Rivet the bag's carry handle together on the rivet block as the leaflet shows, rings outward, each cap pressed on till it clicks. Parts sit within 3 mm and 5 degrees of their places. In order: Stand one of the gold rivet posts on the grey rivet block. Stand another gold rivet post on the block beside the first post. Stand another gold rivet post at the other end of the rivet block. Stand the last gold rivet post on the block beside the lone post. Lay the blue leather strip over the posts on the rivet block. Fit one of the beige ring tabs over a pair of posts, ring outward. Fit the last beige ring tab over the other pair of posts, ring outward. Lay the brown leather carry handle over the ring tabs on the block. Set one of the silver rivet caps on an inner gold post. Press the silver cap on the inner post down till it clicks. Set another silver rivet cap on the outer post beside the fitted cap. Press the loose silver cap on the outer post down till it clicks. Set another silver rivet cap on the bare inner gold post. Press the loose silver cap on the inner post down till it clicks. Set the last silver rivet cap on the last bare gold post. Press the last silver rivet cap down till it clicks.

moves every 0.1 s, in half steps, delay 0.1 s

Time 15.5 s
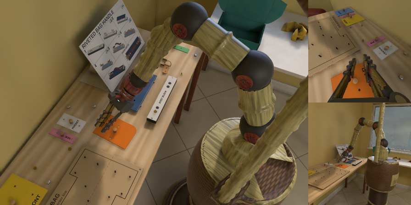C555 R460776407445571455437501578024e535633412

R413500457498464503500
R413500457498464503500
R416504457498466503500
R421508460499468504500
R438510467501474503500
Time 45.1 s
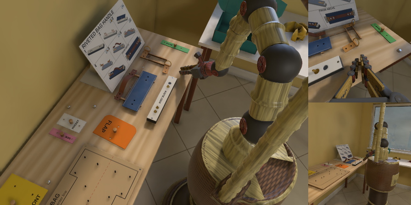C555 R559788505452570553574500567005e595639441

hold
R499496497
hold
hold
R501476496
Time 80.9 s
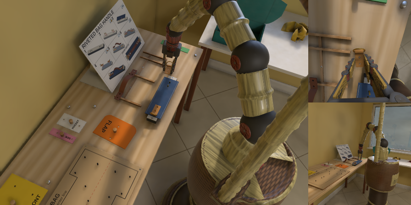C555 R540790512500600500597500475030e565639451

hold
hold
hold
R499500497
hold
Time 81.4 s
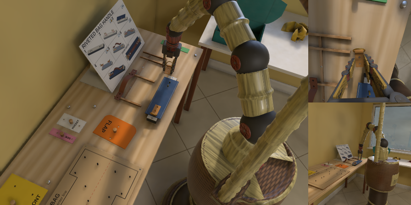C555 R540790512500600500597500475029e565639451

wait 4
R501482496
R500464493
R501440481500502500500
R504432462500504500500
R508446432500508500500
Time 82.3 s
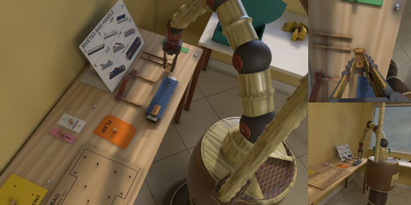C555 R540784510500600500597500475029e566634448

R511470410498510499500
R510488400498512499500
R509494402498512499500
R510496405498512499500
R511498413498510499500
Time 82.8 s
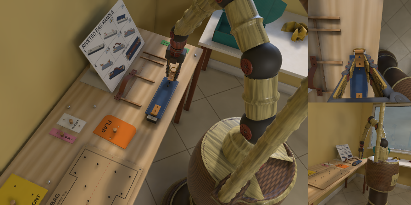C555 R543777486500600500594500465029e568621435

R508498432500508500500
R506500453
R503500471497502501500
R502500482497502501500
hold
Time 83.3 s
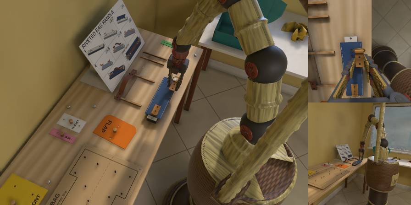C555 R544777472500600500592500460029e568616429

R502498497
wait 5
R503496499
hold
hold
hold
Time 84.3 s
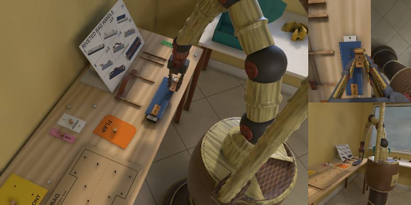C555 R545777472500600499592500460029e568616428

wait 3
R493500514
R485502529
R480502537
R481500535502498501500
R487500525
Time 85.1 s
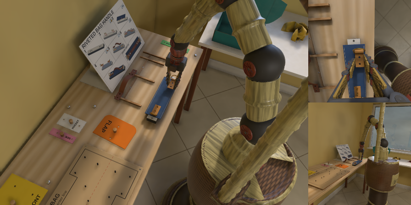C555 R542778477500600499592500460029e566619431

R494498513
R498500503
R500504500
R501510498
R501510498
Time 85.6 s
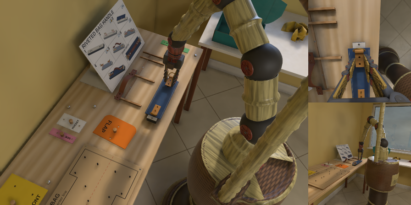C555 R540779481500600500592500461029e565621433

R501510498
R501508498
R501508498
R501506498
R499504497
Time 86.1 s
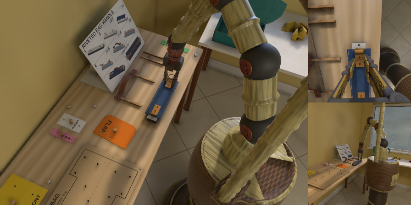C555 R540782481500600500592500461029e565623435

hold
hold
hold
R501498498500500500510
R501498498500500500509
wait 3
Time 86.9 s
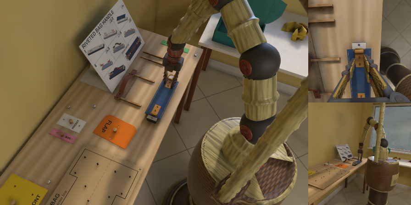C555 R540783481500600500592500461029e564624435

hold
hold
hold
R502490497
R501472498
R487450501500500500508
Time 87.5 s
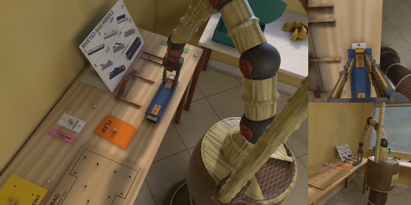C555 R540783481500600500592500461038e564623435

R467436502
R439446504
R413470506
R397490505
R393496507
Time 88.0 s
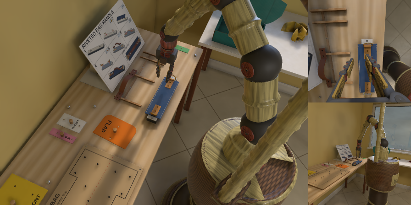C555 R528771482500600500592500461042e561619429

R396494506
R397494505
R399494506
R403496506
R418494507
